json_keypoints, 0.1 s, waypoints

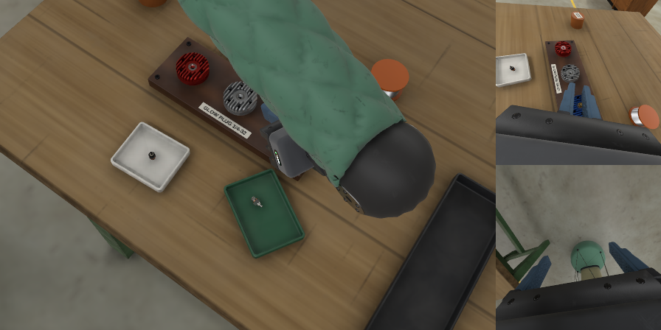R 642 3 236, 0 0 -100, 0 -100 0, 110. L 705 728 71, -72 27 -64, 34 94 1, 15. Camera 874 445 619, -25 33 -91, 76 65 3
{"right": {"points": [641.9, 3.4, 355.8, 641.6, 68.1, 235.6, 641.6, -61.9, 235.9]}, "left": {"points": [790.8, 695.9, 147.8, 710.7, 744.6, 71.0, 698.8, 712.0, 70.6]}}

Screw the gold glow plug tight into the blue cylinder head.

{"right": {"points": [641.7, 3.6, 356.0, 641.6, 68.5, 235.9, 641.5, -61.5, 236.1]}, "left": {"points": [783.8, 738.9, 163.7, 704.2, 740.0, 72.3, 711.4, 706.1, 72.2]}}
